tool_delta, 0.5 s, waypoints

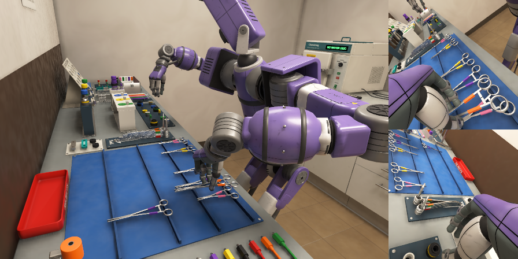R -170 296 1230, 0 100 0, -38 0 -92, 28, tips 15 25 125, 24 68 125, 6 68 125, -10 40 66. L 54 396 589, 1 100 -1, 39 -1 -92, 13, tips 15 -31 124, 23 -60 125, 6 -58 125, -10 -41 57. Base. Camera 462, 1 37 93, 100 -3 0

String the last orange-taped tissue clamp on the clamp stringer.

R500500500500500500501t500500500i500499500m500500500r500500500 L488373477501499499487t501490497i499506498m500504498r500500500 B500500500
